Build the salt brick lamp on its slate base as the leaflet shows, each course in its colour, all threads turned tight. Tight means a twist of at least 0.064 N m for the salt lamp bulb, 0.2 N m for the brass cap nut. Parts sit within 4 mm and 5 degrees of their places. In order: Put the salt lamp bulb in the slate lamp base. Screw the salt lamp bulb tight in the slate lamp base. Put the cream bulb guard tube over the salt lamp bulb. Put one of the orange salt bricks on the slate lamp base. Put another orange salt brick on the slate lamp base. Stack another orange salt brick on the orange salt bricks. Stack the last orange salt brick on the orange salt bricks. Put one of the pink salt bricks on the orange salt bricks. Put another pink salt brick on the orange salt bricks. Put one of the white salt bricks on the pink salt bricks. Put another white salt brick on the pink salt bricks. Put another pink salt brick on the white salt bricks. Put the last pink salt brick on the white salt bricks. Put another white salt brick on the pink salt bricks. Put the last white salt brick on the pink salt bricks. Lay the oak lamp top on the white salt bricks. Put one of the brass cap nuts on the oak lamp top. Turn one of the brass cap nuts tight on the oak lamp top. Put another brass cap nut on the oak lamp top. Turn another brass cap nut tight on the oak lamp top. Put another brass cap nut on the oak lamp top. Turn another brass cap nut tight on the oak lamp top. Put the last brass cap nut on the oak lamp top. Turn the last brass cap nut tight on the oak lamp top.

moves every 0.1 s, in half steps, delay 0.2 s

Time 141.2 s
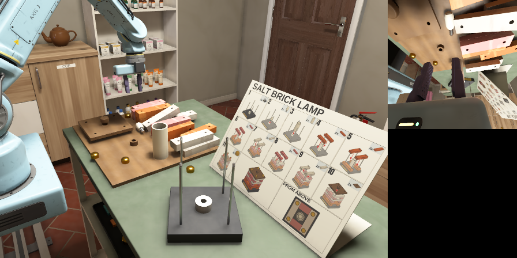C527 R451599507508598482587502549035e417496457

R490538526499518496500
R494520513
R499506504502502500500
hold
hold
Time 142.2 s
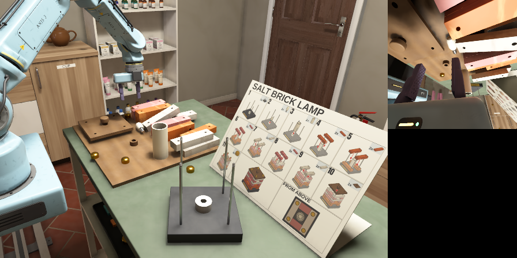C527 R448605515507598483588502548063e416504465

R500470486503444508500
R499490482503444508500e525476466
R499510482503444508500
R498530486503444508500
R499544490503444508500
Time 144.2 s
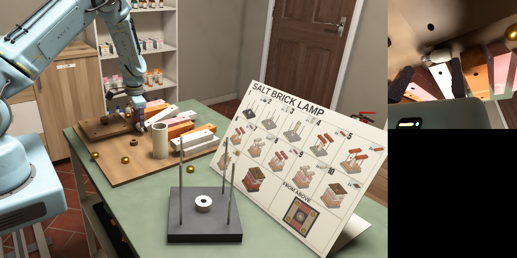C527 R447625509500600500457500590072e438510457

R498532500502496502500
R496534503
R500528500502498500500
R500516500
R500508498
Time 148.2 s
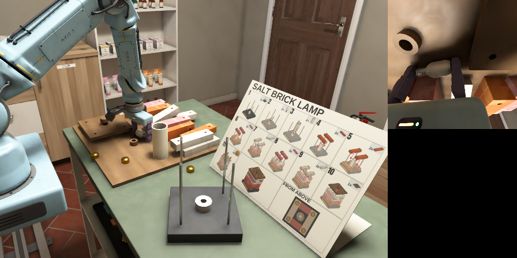C527 R449634493499600502426498567065e446511452

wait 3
R500500500
hold
R500500500500500500510
hold
R498500500
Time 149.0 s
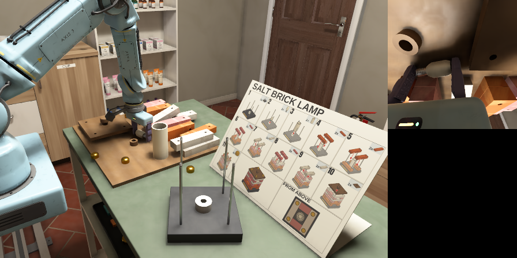C527 R449634493500600502425498567065e446511452

hold
hold
hold
hold
R500486502
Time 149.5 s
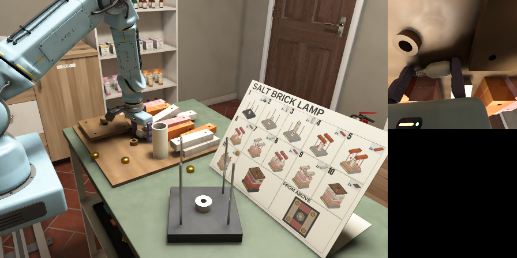C527 R449634493500600502425499567072e446511452

R498470502
R498456500
R500448500
R500454498
R500466498
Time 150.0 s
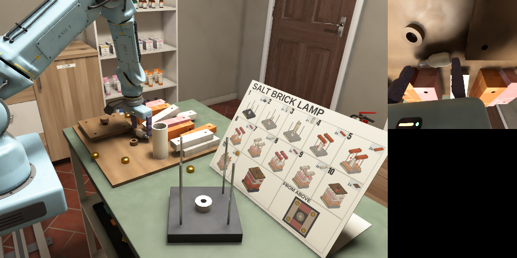C527 R449627493500600502426499567072e445507449

R500482500
hold
hold
R502500502500510498463
R504502501501520494500
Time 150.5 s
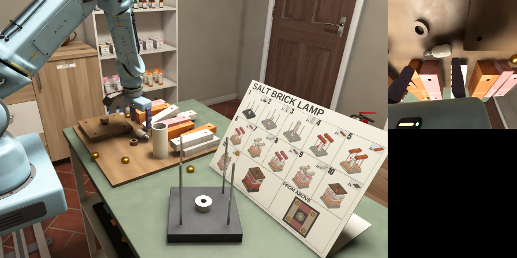C527 R449620493500600502426499567072e443502445

R506502501501532490500
R510502501500544486500
R512504500500550484500
R510506501500552484500
R510504501500552484500
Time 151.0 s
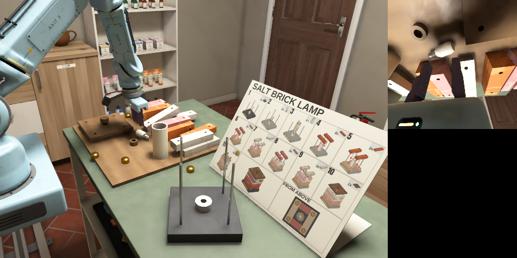C527 R451621493509600501447504585035e437500449

R510504501502552484500
R510506499500552484500
R510506499500552484500e458514534
R510504499500552484500e460516532
R510504499500552484500e460518532
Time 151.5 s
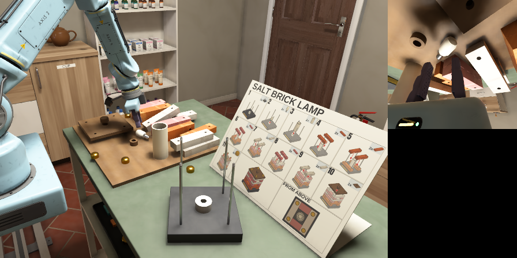C527 R454623493523597492501508600035e420502461

R508506499499552482500e462522532
R508506499500552484500e468522529
R508504499500550484500e471524526
R506504499500546486500e477524523
R504504499501536490500
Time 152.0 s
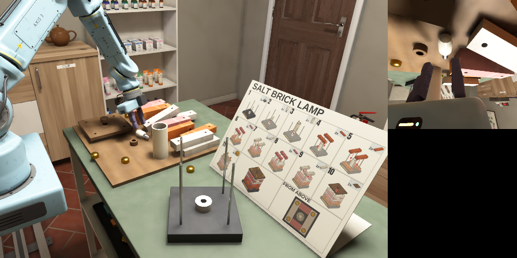C527 R456624493531593478549504587035e411508469

R504504497501524492500
R504502497499514496500
hold
hold
hold
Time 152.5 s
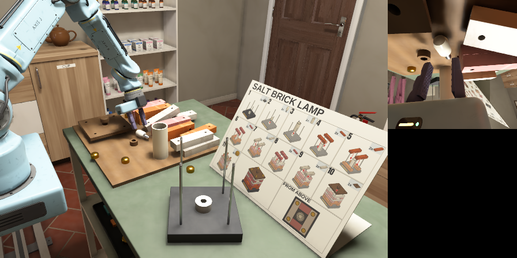C527 R457625492531591472567500575035e408511472

R500512502500500498500
R502524502
R502532502
R504534499
R502530500
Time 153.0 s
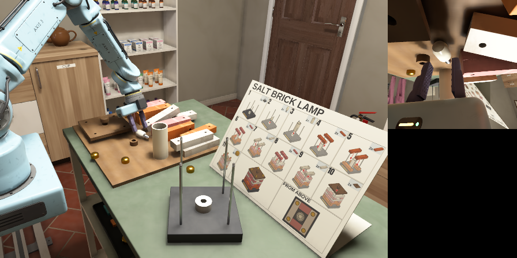C527 R457628493532590472567500575035e408513474

R500520500
R500508500
hold
hold
hold
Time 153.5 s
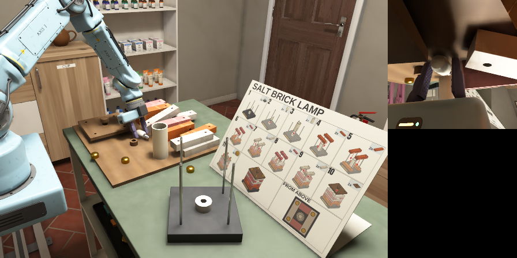C527 R457634492532590472567500575035e409518477

R498500498498500498486
R495500497
R495500497500500500500
hold
R500500498500500500493
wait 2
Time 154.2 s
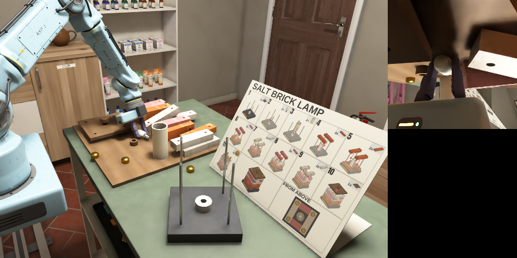C527 R457634492532590471567500575025e408518477

hold
R500490500
R500478500
R498468500507502503500
R496466499513506506500
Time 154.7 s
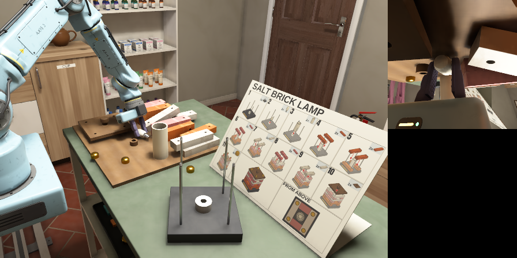C527 R457632492532590471567500575025e408517476

R493466497522510511500
R488470498531512516500
R485476494539516519500
R483480492544518522500
R483482492544518524500
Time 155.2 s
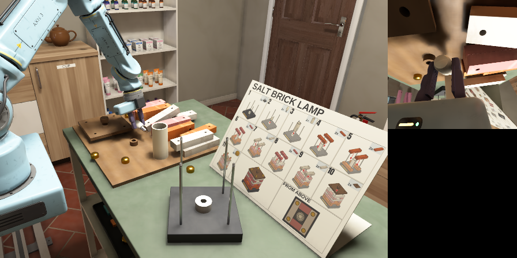C527 R454623491520598491574491566025e416503463

R483482492544516522500
R485484492541516518500
R487486492537514517500
R485490492535512517500
R485490492535512517500
